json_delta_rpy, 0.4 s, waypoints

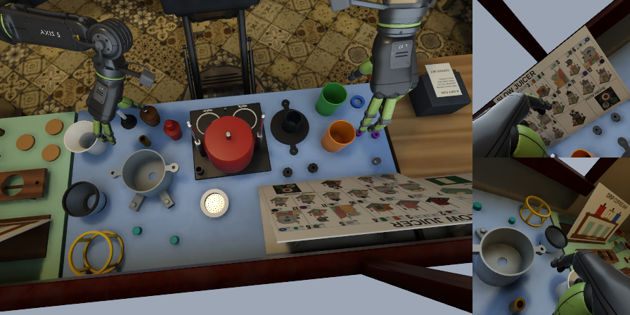R 410 -267 920, -1 0 -100, 73 -68 -1, 96, tips 15 -12 123, 23 106 124, 6 106 125, -10 40 66, -21 39 59. L 499 276 1058, 0 0 -100, -100 0 0, 96, tips 15 12 123, 24 -105 124, 6 -106 125, -10 -40 67, -22 -38 64. Base. Camera 722 1 1513, -29 2 -96, 13 99 -2

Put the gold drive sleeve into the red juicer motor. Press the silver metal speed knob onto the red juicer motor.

{"right": {"position": {"x": 2.2, "y": 2.3, "z": -31.5}, "rotation": {"roll": -0.4, "pitch": -0.2, "yaw": 0.0}, "grip": 0.77, "thumb": {"thumb_x": 0.0, "thumb_y": 15.7, "thumb_z": 1.2}, "index": {"index_x": 0.7, "index_y": -16.9, "index_z": 0.7}, "middle": {"middle_x": 0.0, "middle_y": -15.2, "middle_z": 0.0}, "ring": {"ring_x": -0.2, "ring_y": 0.1, "ring_z": 0.5}, "little": {"little_x": 0.4, "little_y": -0.1, "little_z": -0.2}}, "left": {"position": {"x": 8.7, "y": 19.4, "z": -23.5}, "rotation": {"roll": 0.0, "pitch": 0.1, "yaw": 1.0}, "grip": 0.76, "thumb": {"thumb_x": 0.1, "thumb_y": -17.9, "thumb_z": 1.6}, "index": {"index_x": -0.1, "index_y": 16.9, "index_z": 0.7}, "middle": {"middle_x": 0.0, "middle_y": 14.6, "middle_z": 0.1}, "ring": {"ring_x": 0.1, "ring_y": 0.1, "ring_z": -1.7}, "little": {"little_x": 0.7, "little_y": -1.3, "little_z": -4.7}}, "base": {"forward": 0.0, "left": -0.2, "turn_left": 0.0}}
